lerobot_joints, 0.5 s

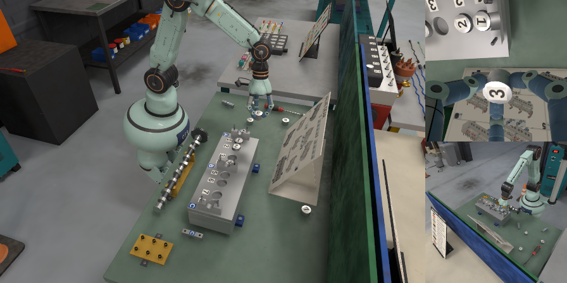R joints 2 7 110 -14 52 -46, 429 -62 250, 7 -20 -98, 61 79 -12, 29, tips 0 -21 146, 21 13 146, -19 12 146. Torso joints 266. Base. Camera 584 -1019 945, -26 70 -66, 94 33 -2
{"j1.pos": 1.6, "j2.pos": 6.8, "j3.pos": 109.5, "j4.pos": -14.2, "j5.pos": 51.9, "j6.pos": -46.0, "grip.pos": 21, "thumb_x.pos": 0.0, "thumb_y.pos": -20.7, "thumb_z.pos": 146.1, "index_x.pos": 21.4, "index_y.pos": 13.1, "index_z.pos": 146.2, "middle_x.pos": -19.1, "middle_y.pos": 11.7, "middle_z.pos": 145.6, "t1.pos": 265.8, "forward.pos": 0.0, "left.pos": 0.0, "turn_left.pos": 0.0}

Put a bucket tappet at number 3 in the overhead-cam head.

{"j1.pos": 15.1, "j2.pos": 8.5, "j3.pos": 117.0, "j4.pos": -16.8, "j5.pos": 43.3, "j6.pos": -39.2, "grip.pos": 10, "thumb_x.pos": 0.0, "thumb_y.pos": -8.7, "thumb_z.pos": 140.8, "index_x.pos": 4.5, "index_y.pos": 3.0, "index_z.pos": 138.1, "middle_x.pos": -4.9, "middle_y.pos": 3.7, "middle_z.pos": 138.4, "t1.pos": 265.8, "forward.pos": 0.0, "left.pos": -0.2, "turn_left.pos": 0.0}
